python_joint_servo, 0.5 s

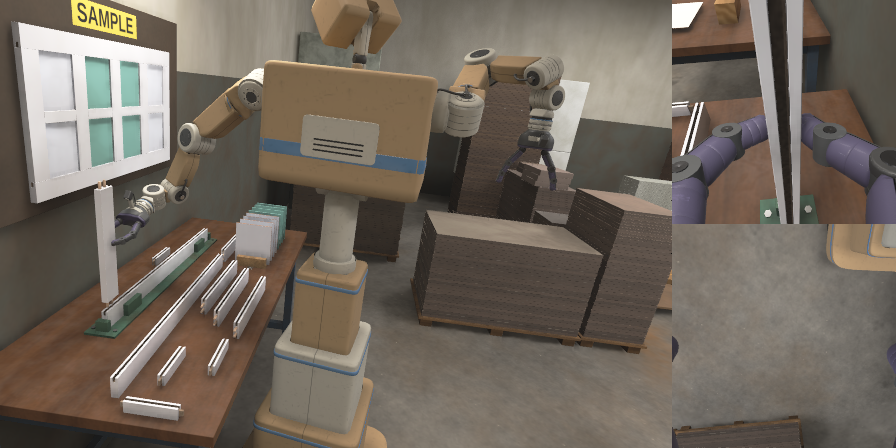R joints 116 2 72 133 83 30 39, 171 -496 1260, 0 0 -100, 0 100 0, 126, tips 0 -74 146, 0 74 147. L joints 25 56 -130 44 -68 32 -6, -201 602 981, -94 -9 -31, -10 100 -1, 11, tips 0 13 145, 0 -14 146. Torso joints 714. Base. Camera -1139 -236 1453, 93 20 -30, 24 -96 11
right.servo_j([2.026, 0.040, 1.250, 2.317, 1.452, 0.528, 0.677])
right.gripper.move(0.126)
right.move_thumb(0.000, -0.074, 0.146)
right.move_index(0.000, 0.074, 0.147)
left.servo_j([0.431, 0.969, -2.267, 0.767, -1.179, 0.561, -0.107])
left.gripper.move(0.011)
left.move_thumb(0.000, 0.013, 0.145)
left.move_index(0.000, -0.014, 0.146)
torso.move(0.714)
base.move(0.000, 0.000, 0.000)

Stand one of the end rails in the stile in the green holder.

right.servo_j([2.026, 0.038, 1.249, 2.319, 1.452, 0.529, 0.676])
left.servo_j([0.381, 0.885, -2.321, 0.638, -1.148, 0.664, -0.115])
left.gripper.move(0.000)
left.move_thumb(0.000, -0.015, 0.130)
left.move_index(0.000, 0.031, 0.112)
